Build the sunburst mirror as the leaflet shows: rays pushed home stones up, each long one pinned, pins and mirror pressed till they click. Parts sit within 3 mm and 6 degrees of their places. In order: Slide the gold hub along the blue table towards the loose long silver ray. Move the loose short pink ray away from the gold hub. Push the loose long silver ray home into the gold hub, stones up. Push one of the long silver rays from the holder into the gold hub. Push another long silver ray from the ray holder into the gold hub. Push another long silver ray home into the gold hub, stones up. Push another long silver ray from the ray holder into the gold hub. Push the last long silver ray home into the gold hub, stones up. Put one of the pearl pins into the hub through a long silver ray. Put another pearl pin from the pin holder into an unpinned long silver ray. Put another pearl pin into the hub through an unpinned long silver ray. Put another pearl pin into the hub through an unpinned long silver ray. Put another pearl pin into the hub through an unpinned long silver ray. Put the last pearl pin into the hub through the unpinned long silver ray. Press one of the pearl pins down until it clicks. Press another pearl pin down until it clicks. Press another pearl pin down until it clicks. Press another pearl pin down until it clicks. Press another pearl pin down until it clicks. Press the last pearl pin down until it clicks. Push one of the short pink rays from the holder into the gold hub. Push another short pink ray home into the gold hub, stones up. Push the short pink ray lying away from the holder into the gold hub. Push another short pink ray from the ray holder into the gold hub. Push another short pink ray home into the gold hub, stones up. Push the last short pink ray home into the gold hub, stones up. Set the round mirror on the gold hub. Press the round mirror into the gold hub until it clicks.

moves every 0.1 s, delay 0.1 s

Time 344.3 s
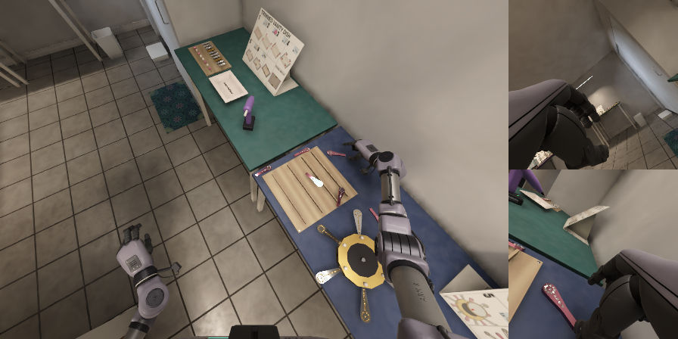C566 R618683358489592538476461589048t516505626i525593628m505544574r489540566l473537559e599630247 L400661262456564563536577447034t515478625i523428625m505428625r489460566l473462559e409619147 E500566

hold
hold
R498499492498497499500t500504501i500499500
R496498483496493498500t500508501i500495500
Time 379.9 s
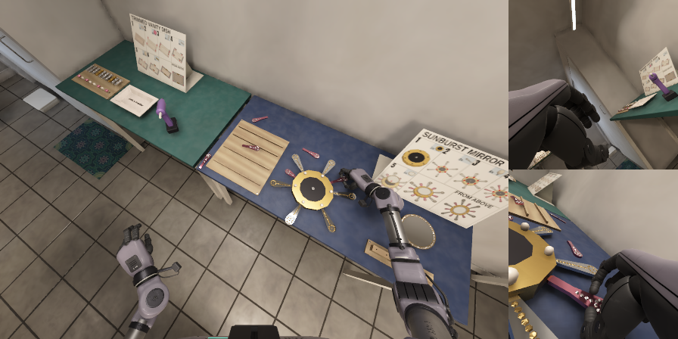C566 R610695328476592530475464590009t516528610i522560609m505545563r488543556l472540551e608636217 L401660262456564563537577448034t515478625i523428625m505428625r489460566l473462559e411618147 E500566

hold
hold
R499501501
hold
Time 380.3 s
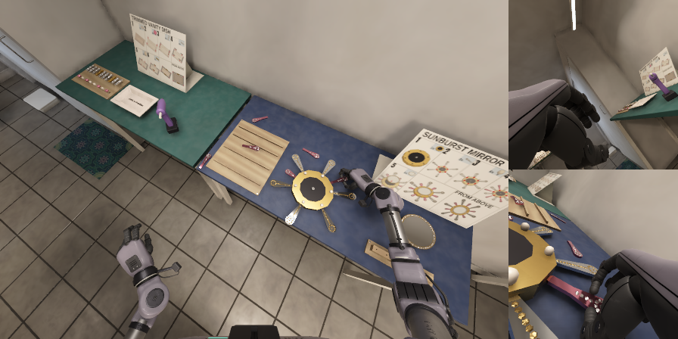C566 R610695328476592530475464590010t515528610i522560609m505545563r488543556l472540551e608636217 L401660262456564563537577448034t515478625i523428625m505428625r489460566l473462559e411618147 E500566

hold
hold
R501499500
R501498500500501500500
hold
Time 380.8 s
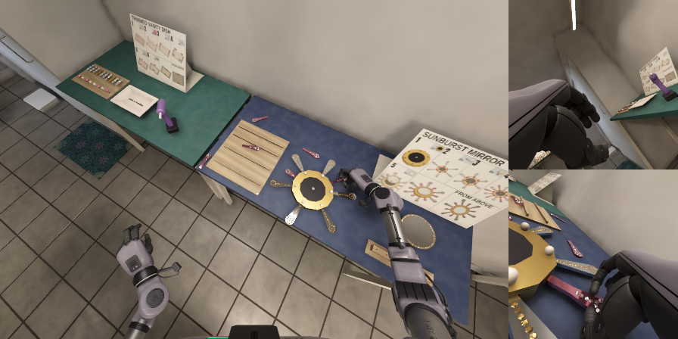C566 R609695328476592530475464590010t515528610i522560609m505545563r488543556l472540551e608636218 L401660262456564563537577448034t515478625i523428625m505428625r489460566l473462559e411618147 E500566

R500500499
hold
Rt504519492i499482487
hold
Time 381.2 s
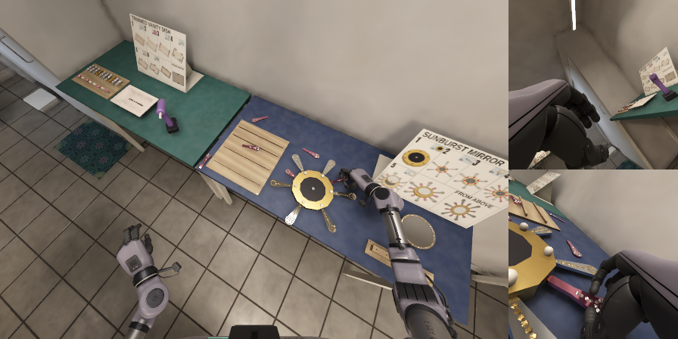C566 R610695328476592530476464590010t515528610i522560609m505545563r488543556l472540551e608636217 L401660262456564563537577448034t515478625i523428625m505428625r489460566l473462559e411618147 E500566

R500501500
R500501500500499500500
hold
hold
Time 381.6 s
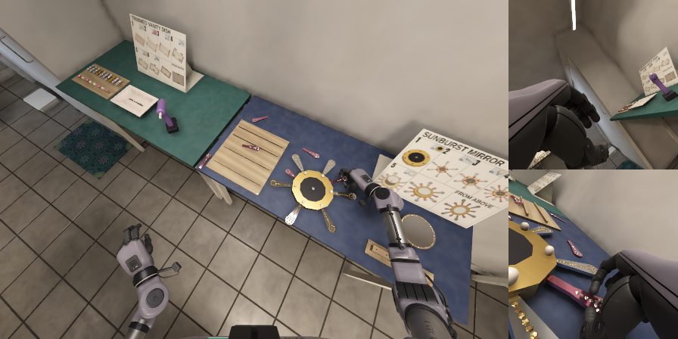C566 R610696328476592530475464590010t516528610i522560609m505545563r488543556l472540551e608636217 L401660262456564563537577448034t515478625i523428625m505428625r489460566l473462559e411618147 E500566

hold
R499500500
R498500500
R497500499
R497500499
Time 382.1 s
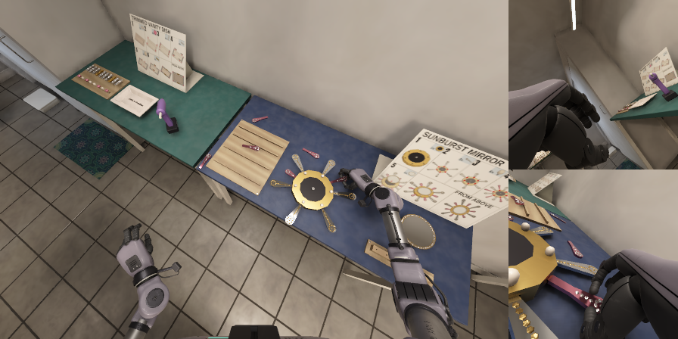C566 R609695328476592530475464590009t516528610i522560609m505545563r488543556l472540551e608636217 L401660262456564563537577448034t515478625i523428625m505428625r489460566l473462559e411618147 E500566

R497500499
R496500499
R500500500
R501501501
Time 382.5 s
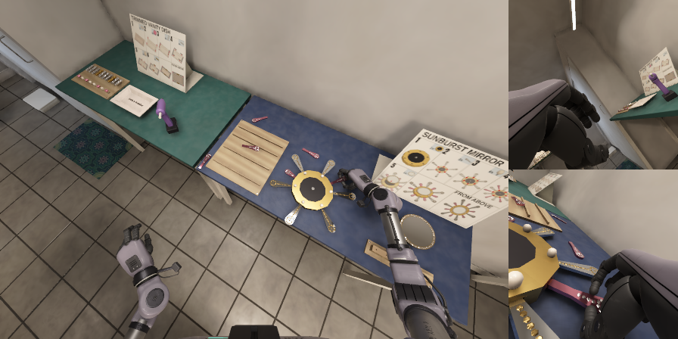C566 R608695327476592530475464590007t517530608i522559609m505545563r488543556l472540551e607636216 L401660262456564563537577448034t515478625i523428625m505428625r489460566l473462559e411618147 E500566

hold
Rt502516494
hold
hold
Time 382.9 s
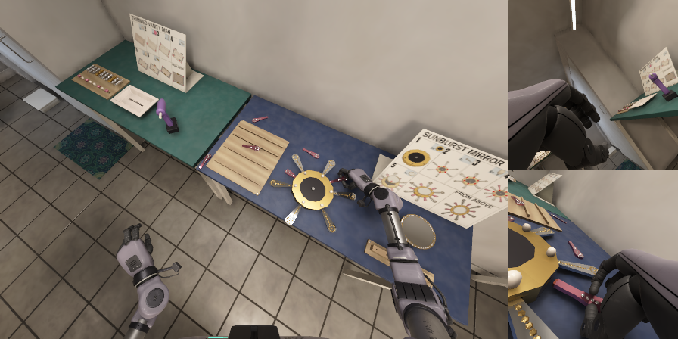C566 R608696328476592530475464590006t516531608i522559609m505545563r488543556l472540551e607636217 L401660262456564563537577448034t515478625i523428625m505428625r489460566l473462559e411618147 E500566

R502500501
R503500501
R503499501
R503499501
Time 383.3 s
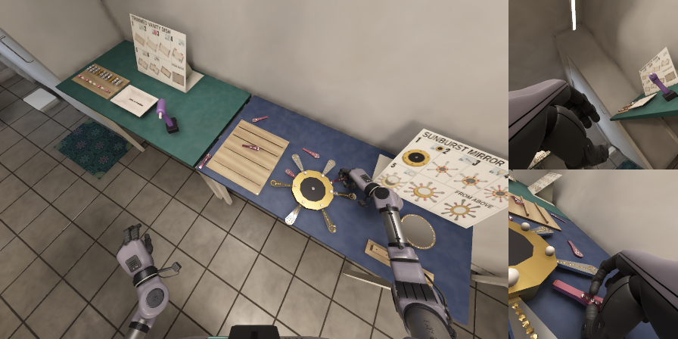C566 R609696328476592530475464590006t516531608i522559609m505545563r488543556l472540551e607636218 L401660262456564563537577448034t515478625i523428625m505428625r489460566l473462559e411618147 E500566

hold
hold
hold
R499500500499501498500
R498500499497502497500
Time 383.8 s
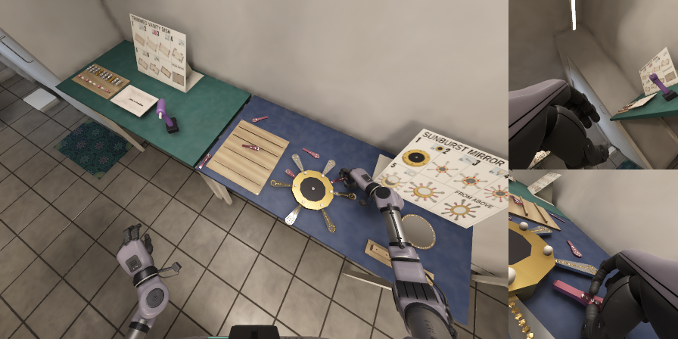C566 R610695328476592530475464590006t516531608i522559609m505545563r488543556l472540551e608636218 L401660262456564563537577448034t515478625i523428625m505428625r489460566l473462559e411618147 E500566

R496500499497502498500
R497499499497502498500
hold
hold
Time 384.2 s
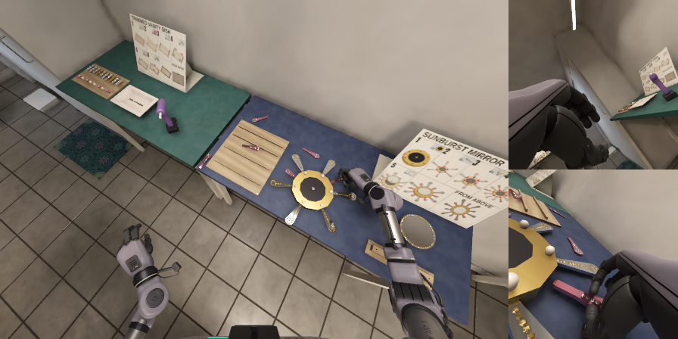C566 R609695328480594527477469592006t516531608i522559609m505545563r488543556l472540551e606637217 L401660262456564563537577448034t515478625i523428625m505428625r489460566l473462559e411618147 E500566

hold
R499500499497499501500
R498500498496498501500
R499499499497498501500
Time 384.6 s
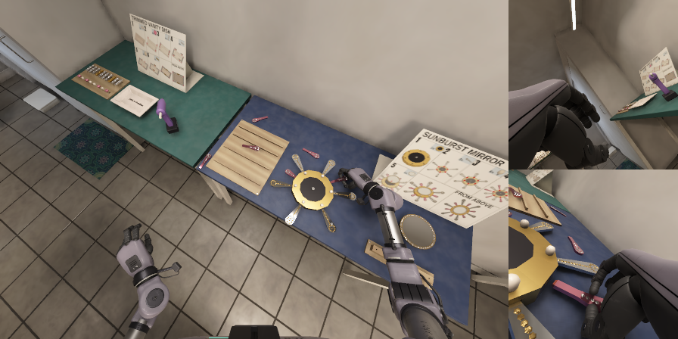C566 R609695327480595525476471593006t516531608i522559609m505545563r488543556l472540551e606637217 L401660262456564563537577448034t515478625i523428625m505428625r489460566l473462559e411618147 E500566

hold
R500500500
hold
hold
R498500500
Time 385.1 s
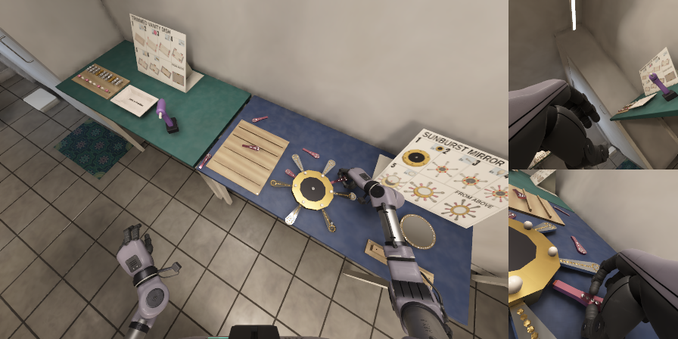C566 R608695327479595522475473593006t516531608i522559609m505545563r488543556l472540551e606637218 L401660262456564563537577448034t515478625i523428625m505428625r489460566l473462559e411618147 E500566

R497500499t502515494
R496500499
R497500499
R497500499
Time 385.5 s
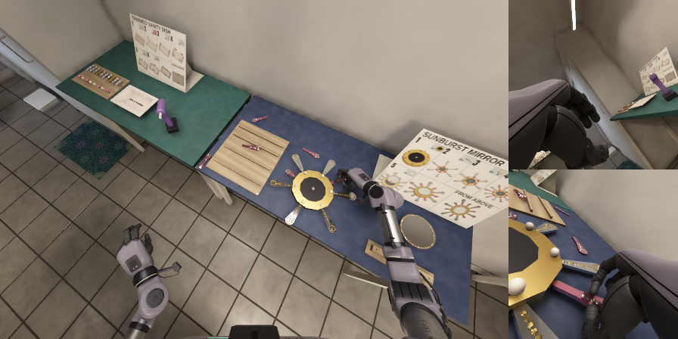C566 R607695326479595522475473593006t515531608i522559609m505545563r488543556l472540551e606637218 L401660262456564563537577448034t515478625i523428625m505428625r489460566l473462559e411618147 E500566

R497500499
R496501499
R495500498
R495500498
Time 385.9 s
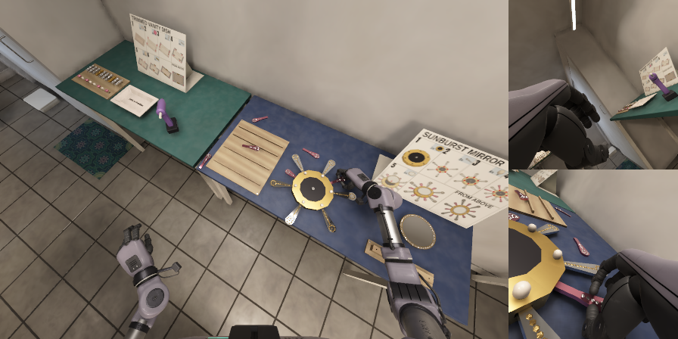C566 R606695326479595522475473593006t515531608i522559610m505545563r488543556l472540551e605638217 L401660262456564563537577448034t515478625i523428625m505428625r489460566l473462559e411618147 E500566

R495500498
R495500498501499500500
R495500498
R495500498
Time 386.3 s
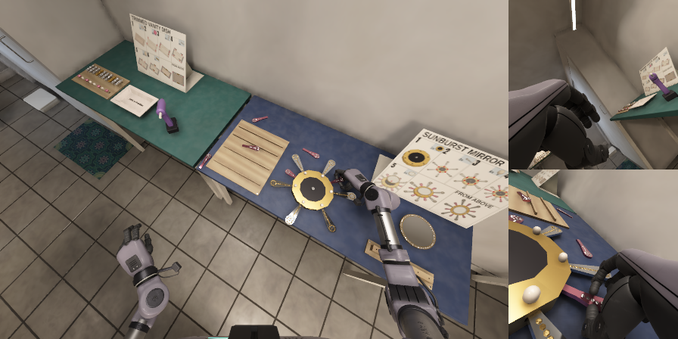C566 R603695325479595522475473593006t515531608i522559610m505545563r488543556l472540551e604639215 L401660262456564563537577448034t515478625i523428625m505428625r489460566l473462559e411618147 E500566

R495500498
R495500497
R500500500
R502500501
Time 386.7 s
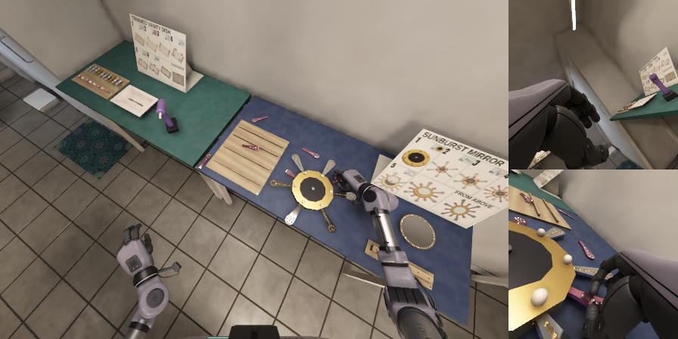C566 R601695324479595522474472593006t515531608i522559610m505545563r488543556l472540551e603639214 L401660262456564563537577448034t515478625i523428625m505428625r489460566l473462559e411618147 E500566

hold
hold
hold
hold
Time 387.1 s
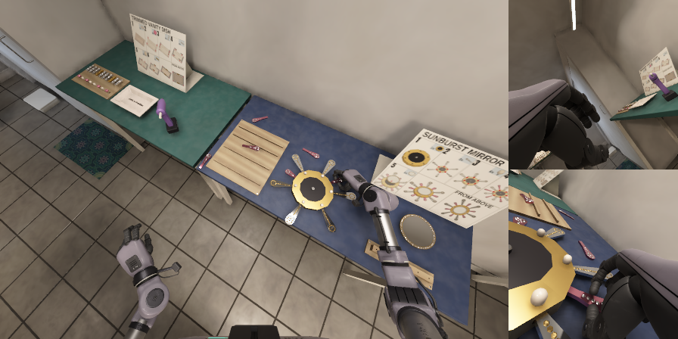C566 R602695325478595522474472593006t515531608i522559610m505545563r488543556l472540551e603639215 L401660262456564563537577448034t515478625i523428625m505428625r489460566l473462559e411618147 E500566

hold
R499500499
R498500499
R497500499499500500500
R496500498
R495500498
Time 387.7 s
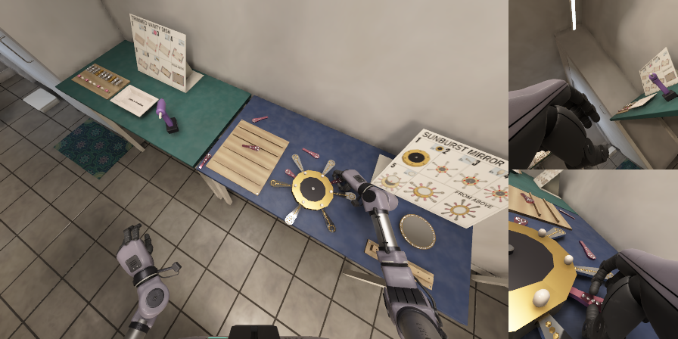C566 R601695324479595522474473593006t515531608i522559610m505545563r488543556l472540551e603639214 L401660262456564563537577448034t515478625i523428625m505428625r489460566l473462559e411618147 E500566

R500500500
hold
hold
hold
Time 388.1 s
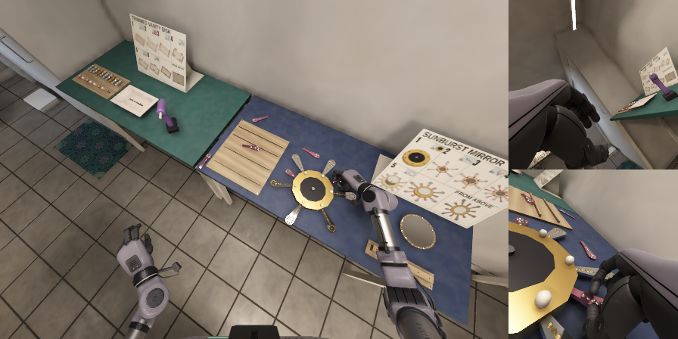C566 R601695324478595522474473593006t515531608i522559610m505545563r488543556l472540551e603639214 L401660262456564563537577448034t515478625i523428625m505428625r489460566l473462559e411618147 E500566

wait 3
R499500500
R498500499
R497500498
R497500498
R496500498
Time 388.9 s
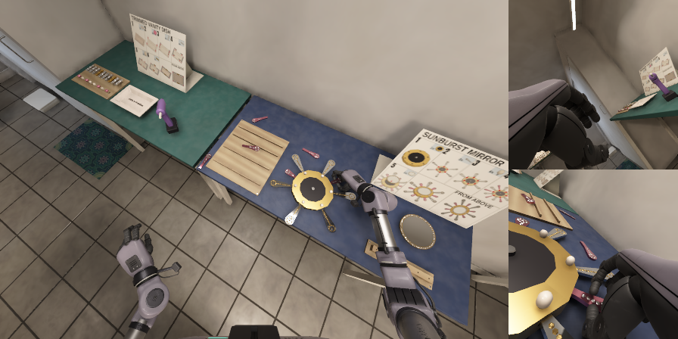C566 R600695324479595522475473593006t515531608i522559610m505545563r488543556l472540551e603640214 L401660262456564563537577448034t515478625i523428625m505428625r489460566l473462559e411618147 E500566

R500500500
hold
hold
hold
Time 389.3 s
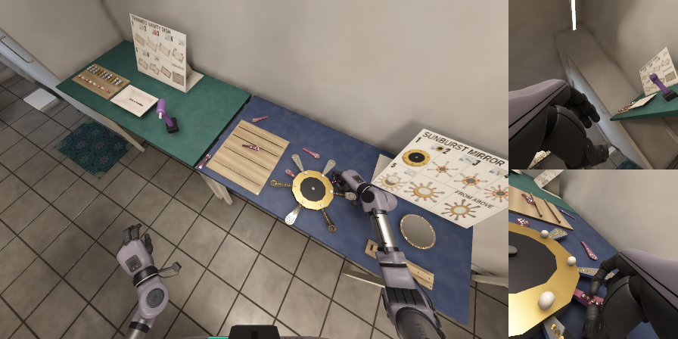C566 R600695324478595522475473593006t515531608i522559610m505545563r488543556l472540551e603640214 L401660262456564563537577448034t515478625i523428625m505428625r489460566l473462559e411618147 E500566

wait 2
Rt503514495i499484489
Rt501506498i499492496
Rt500499500i500500499
Ri500501500
Rt500499500
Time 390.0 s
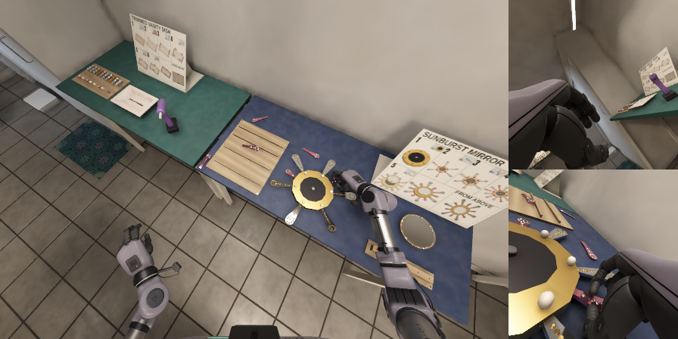C566 R600695324478595522474473593007t515531608i522560610m505545563r488543556l472540551e603640214 L401660262456564563537577448034t515478625i523428625m505428625r489460566l473462559e411618147 E500566

Rt500499500i500501500
Rt500498500i500502500
Rt500495500i500506500m500499502r500499501l500499501
Rt501493501i501508500m500499505r500499505l500499504
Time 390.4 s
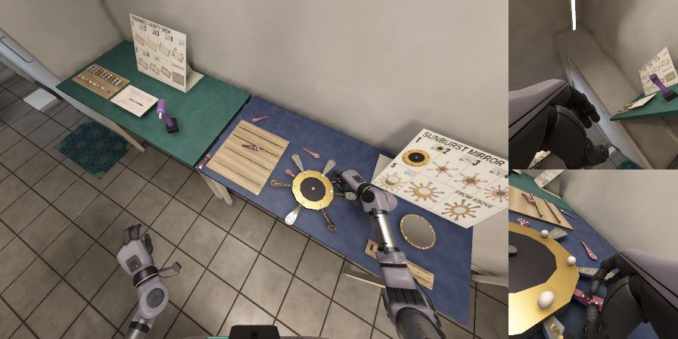C566 R600695324478595522474473593009t515529608i522561610m505545563r488543556l472540551e603640214 L401660262456564563537577448034t515478625i523428625m505428625r489460566l473462559e411618147 E500566

Rt501495500m500500506r500497506l501498505
Rt500498500m500500506r500498507l500498506
Rm500500506r500499505
Rm500499505l500500503
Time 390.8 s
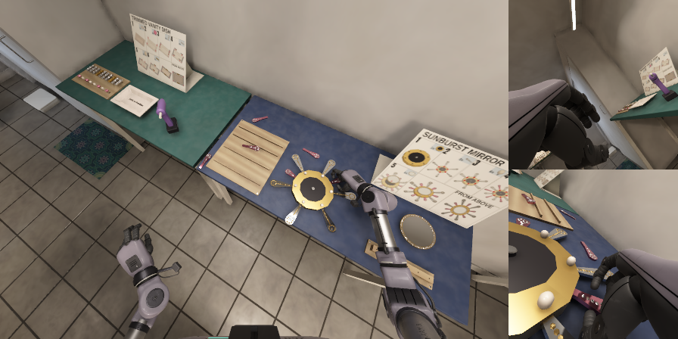C566 R600695324478595522474473593019t515523608i523569610m505544569r489540562l473538556e603640214 L401660262456564563537577448034t515478625i523428625m505428625r489460566l473462559e411618147 E500566

R500496500r500500502
R499490500l500500501
R500483499
R500476499
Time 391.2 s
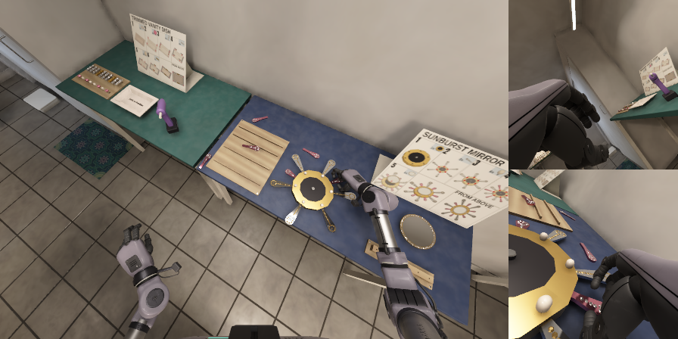C566 R600693324479595522474473593018t515523608i523569610m505543574r489540566l473538559e603639213 L401660262456564563537577448034t515478625i523428625m505428625r489460566l473462559e411618147 E500566

R501477500
R500483500
R499491500
R500497500
